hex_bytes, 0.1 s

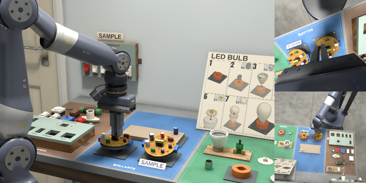R -67 475 1137, -1 100 0, -90 -1 44, 9. Camera 561, 0 29 96, 100 1 0

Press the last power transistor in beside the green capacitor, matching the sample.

7FF80180B8007FD7EDFFF
